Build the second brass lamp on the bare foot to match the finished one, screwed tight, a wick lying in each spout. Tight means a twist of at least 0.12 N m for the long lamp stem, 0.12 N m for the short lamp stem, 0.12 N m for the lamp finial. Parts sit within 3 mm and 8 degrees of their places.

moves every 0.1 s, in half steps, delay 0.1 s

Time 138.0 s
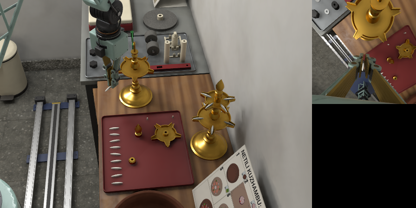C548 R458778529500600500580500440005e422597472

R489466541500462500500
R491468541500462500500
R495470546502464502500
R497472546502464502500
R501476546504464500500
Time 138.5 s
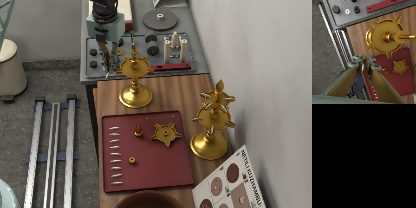C548 R456769541500600500596500471005e417595473

R501478548508464499500
R506482549512464499500
R511486548516466500500
R513492548518466500500
R517494548518466500500
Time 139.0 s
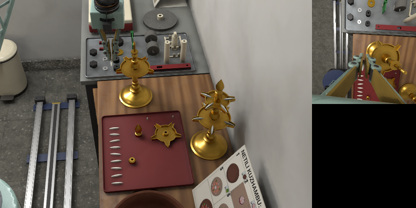C548 R457764552500600506600500501005e416596475

R521498547518466502500
R523502545518466504500
R523506543517466506500
R525510543517466506500
R530520534517468506500
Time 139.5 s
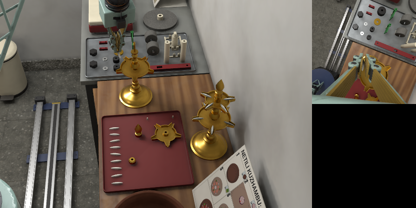C548 R463764565492598520593500536005e422600476

R530528522517468508500
R526532505515474508500
R521530494511482505500
R509516493
R504504496
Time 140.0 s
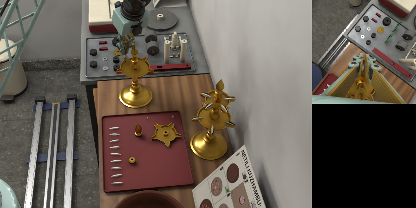C548 R469771569482595526583500556005e434608478

hold
R500500500
R500504500
R498512500
R498520500
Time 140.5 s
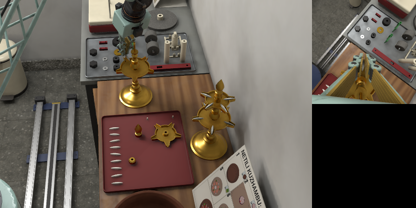C548 R469772568482594527582500557005e435608478

R500518500
R500512500
R500506498
hold
hold
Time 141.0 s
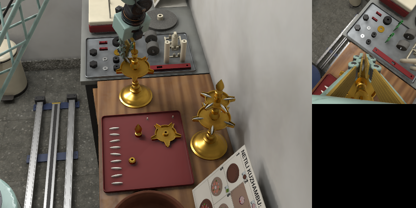C548 R469775568482594527582500557005e436610479

R500500500
R500500500500500500506
hold
R500500500
hold
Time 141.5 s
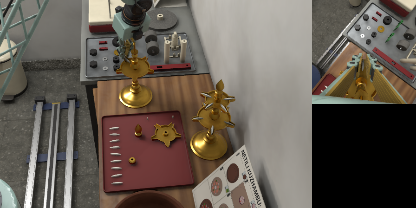C548 R469775568482594527582500557012e436610479

hold
hold
R498480498498498500500
R493460491496494498500
R481448476489486493500
R467454458483478488500
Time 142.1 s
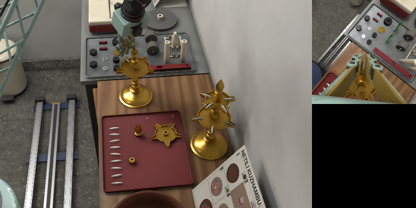C548 R469771567482595526581500558012e434608478

R456470447480472484500
R449482436480472482500
R447496432478472479500
R450504428480470480504
R460518423484468484500
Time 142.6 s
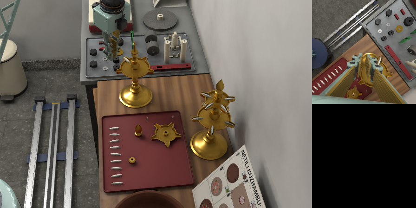C548 R457764553492599509566498575012e420597474

R470534414487468490500
R488552412491466495500
R504564416494464497500
R519572422496464500500
R528576427498466502500
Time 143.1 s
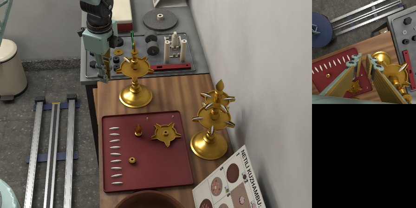C548 R452776529501600501536499593016e416593471

R534578433498466500500
R537580438498466500500
R537580442498466500500
R535582444498466498500
R528578453498468498500
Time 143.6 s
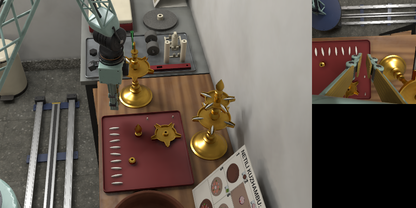C548 R460795514499600501508500600016e432603474

R520568464500474498500
R515552478500482498500
R508538487498490498500
R502520496
hold
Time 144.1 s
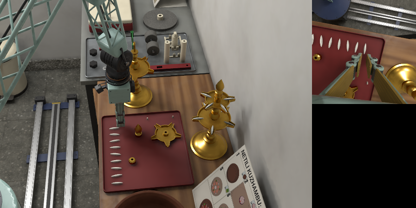C548 R466812505499600500487500599016e444615478

R500498500500500498500
hold
R500504500
R500522500
R500538502500502500500
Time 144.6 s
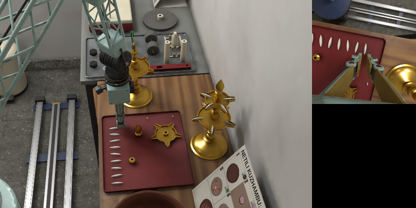C548 R466813505500600500486500599016e444615479

R500534502
R498518500
hold
hold
hold
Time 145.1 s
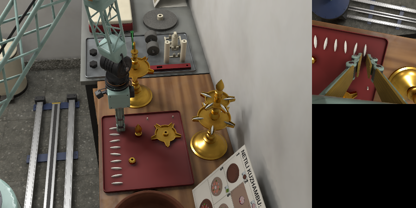C548 R465819505500600500487500599016e446621482

R500500500500500500491
hold
hold
hold
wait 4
R500480500500504500500
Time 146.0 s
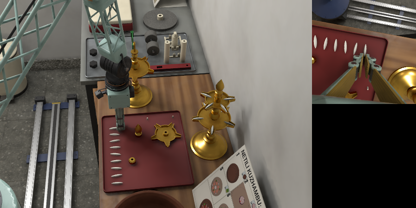C548 R465819505500600500487500599006e446621482

R500460502500510500500
R500454504500522500500
R499464508500532500500
R501468510500538500500
R499468510500538500500
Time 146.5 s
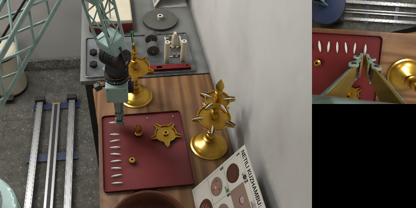C548 R466811506500600500502500600006e442614478

R499468510500538502500
R499468512500540502500
R499468512500540500500
R499468512500538500500
R499468512500538500500
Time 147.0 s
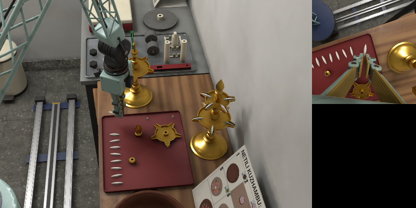C548 R465803509500600500535500594006e438608475

R499468512500538502500
R498470514500538502500
R498468514500538500500
R500468514500538500500
R498470514498538500500
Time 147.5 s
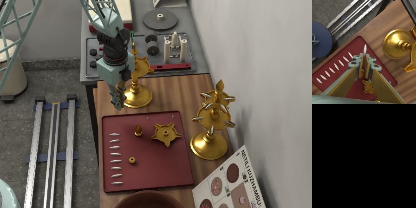C548 R465795512500600501566500575006e433602472

R500470514500538502500
R498468514500538502500
R500468514500540500500
R498470516500538500500
R498470516500538500500
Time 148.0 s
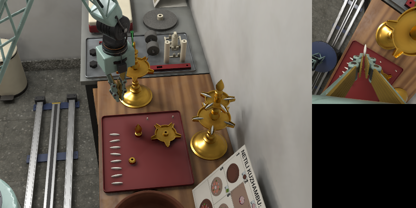C548 R465786516500600500588500547006e429598469

R500468514500538500500
R498470516500538500500
R498472518500538500500
R500472518498538502500
R498470518496538502500
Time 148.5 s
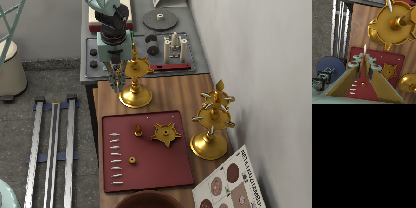C548 R464777521501600500600499509006e425594467

R500472518494538501500
R498474520490536501500
R499476522490536503500
R498476522490536503500
R498478522490536503500
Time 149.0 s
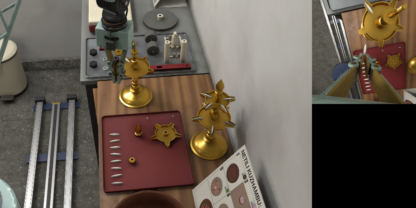C548 R464769526498600494596500473006e423594469

R497480526491538505500
R499484528491538507500
R499486528491538507500
R496492532491536507500
R496496534493538507500
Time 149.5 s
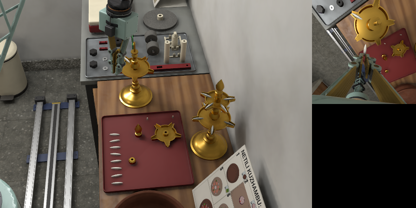C548 R463764532491599487581500442006e424598473

R498502532493538507500
R498506532495536507500
R498510532495536509500
R497514530497538510500
R499520526497538510500
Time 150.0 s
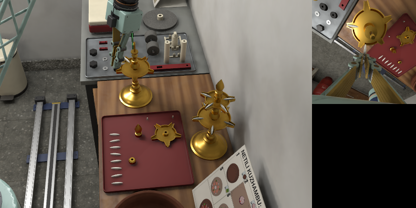C548 R462764541480597485557499418006e429606479

R498524522499536510500
R498530516499530508500
R499528508501524506500
R500518504502514504500
hold
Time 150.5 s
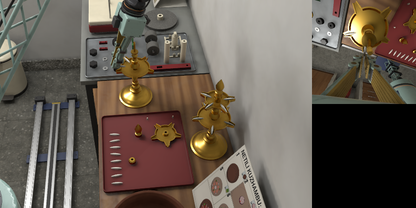C548 R462770546469595489530499405006e436613483

hold
hold
R500512500
R500522500
R500520500
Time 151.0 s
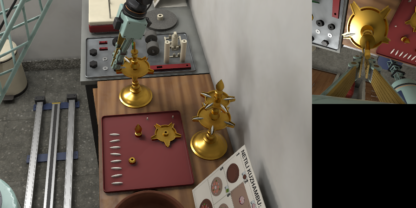C548 R462772546468594491528500404006e437614483

R500512500
hold
hold
hold
R500500500500500500506
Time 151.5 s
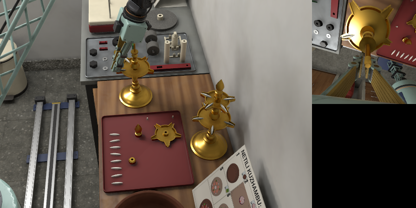C548 R462775546468594491528500404006e438616484

hold
hold
hold
hold
hold
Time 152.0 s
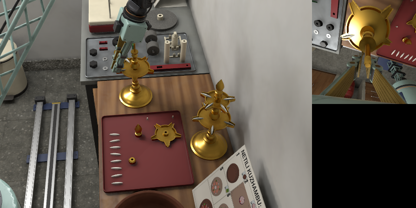C548 R462775546468594490528500404012e437616484

R500480500500500498500
R500460498502502496500
R501446490503504490500
R502450482504506484500
R501472470504506482500
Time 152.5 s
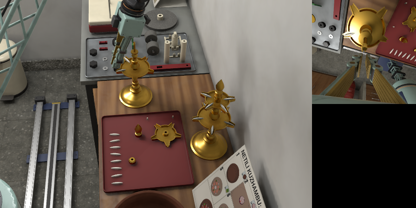C548 R462768546471595492527500404012e434610480

R503500456504506482500
R506534444502506480500
R507550434503508476504
R506560428503510472500
R509568424503512474500
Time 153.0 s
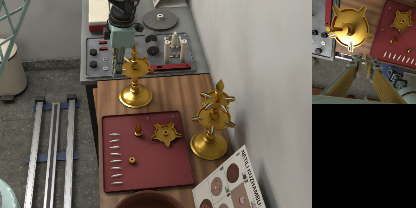C548 R463772531490600499519501402014e428599471

R506570426502512482500
R507568424499510492500
R505570424498510498500
R504572426498512500500
R506574428498512500500
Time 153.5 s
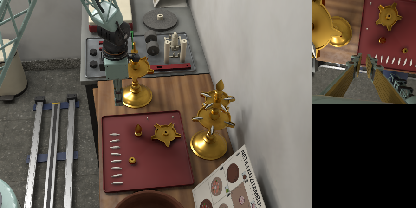C548 R465789513500600501510501400016e432600470

R505572434498510500500
R504568446498508500500
R503562460498508498500
R501550474498506498500
R500536486498504500500
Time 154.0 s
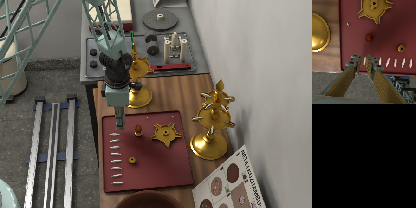C548 R466808498500600501501501400016e444610472

R500520496
hold
hold
hold
R502520500
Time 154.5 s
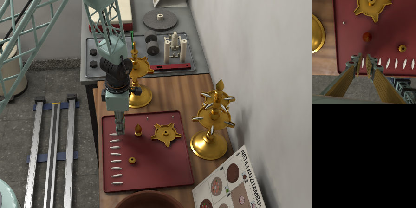C548 R466813496500600500499500400016e447614474

R502540500500502500500
R502538500
R500516500
R498502498500500498500
hold
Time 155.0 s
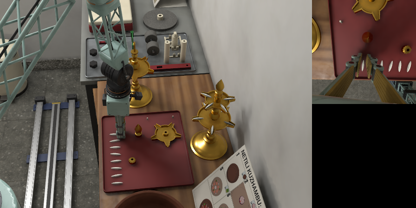C548 R467819496499600500498500400016e450619477

hold
R500500500500500500491
hold
hold
hold
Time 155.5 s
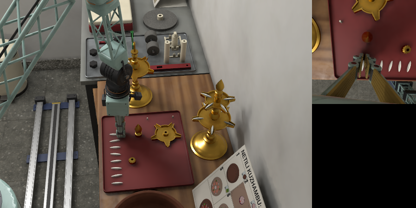C548 R466819496500600500498500400006e450619478

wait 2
R502480502500502500500
R502460504500506500500
R503446508500518500500
R508446517500530500500
R510446521500536500500
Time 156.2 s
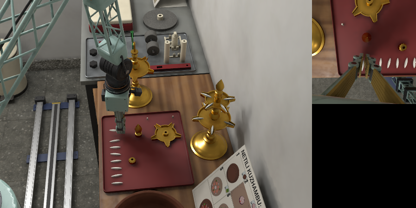C548 R467812497500600500492500400005e446613474

R511446523500536502500
R511448525500536502500
R513448530500538500500
R513448530500538500500
R515448530500538500500
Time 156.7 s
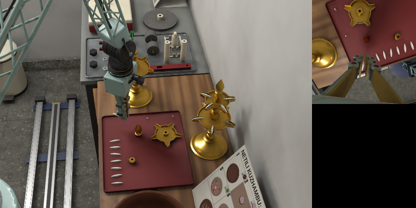C548 R470798503500600500458500409005e440604469

R515450528500536500500
R513450530500536500500
R513450528500536500500
R513452530498536498500
R513452528493536495500
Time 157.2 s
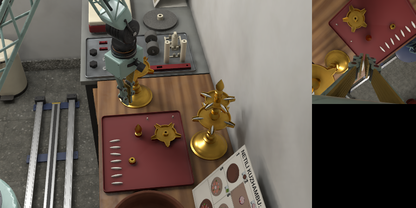C548 R474784511500600500430500429005e434598465

R513454528489534493500
R513456528487532490500
R513456526485532490500
R513456528485534492500
R515458528485534494500
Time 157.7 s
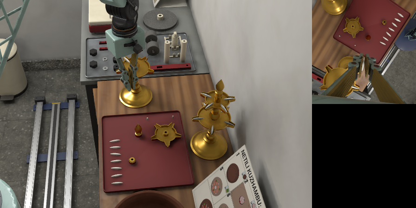C548 R477771518505599490411500455005e427596467

R514472532485532494500
R514488538483532494500
R510512539482532496500
R506532537484530498500
R503538530488524499500
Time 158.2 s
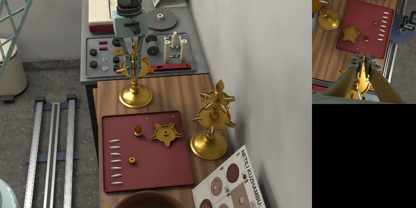C548 R480764526504597476402500482005e428603477

R501534524492516499500
R501520512496508498500
R500508504
hold
hold
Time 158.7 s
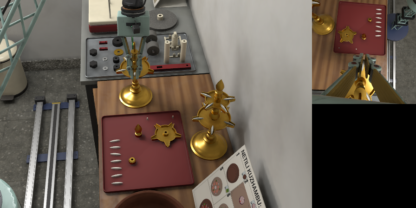C548 R481771532501594467400500498005e431613486

R500512500
R500520500
R500520500
R500512500
R500506500
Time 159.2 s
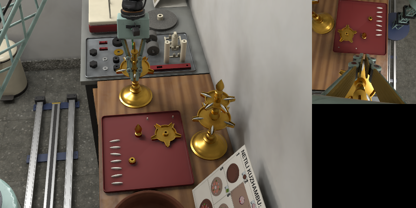C548 R481774532501595468400500498005e432615487

hold
hold
hold
R500500500500500500506
hold
hold
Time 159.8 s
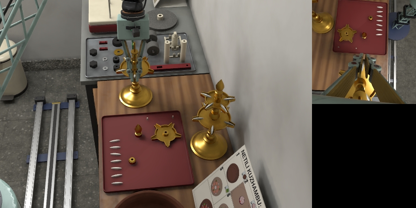C548 R481775532501595468400500498005e432615487

hold
hold
hold
R498482496502496500500
R497466490504490500500
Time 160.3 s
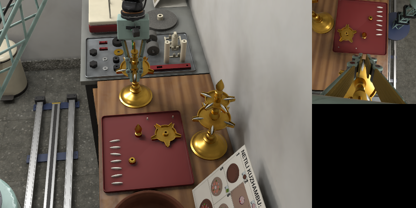C548 R481775532501595468400500498012e432615487

R493460475508480501500
R490472465512470501500
R487484456514466504500
R485490454514464504500
R485500454513464506500
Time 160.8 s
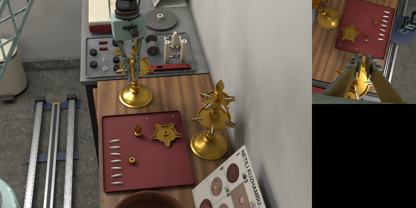C548 R479768527505597475402500480012e427602476

R485504454513466506500
R487512456513466508500
R487520458513466510504
R488526460511466509500
R488530462511466509500
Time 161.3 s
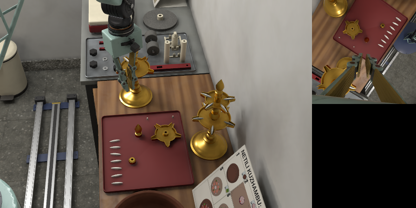C548 R475770514506599491416501446014e426593464

R488534466509464511500
R490538467507464509500
R491542469505464507500
R491542469502464504500
R491544471500462502500
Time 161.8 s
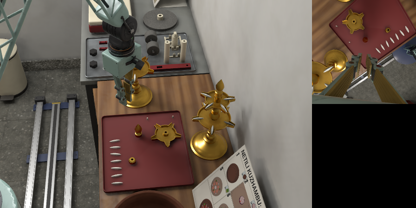C548 R472780504501600500438501422016e432593460

R489544473500462500500
R491546473500462500500
R493546475498462500500
R493548475498462500500
R493546475500462500500
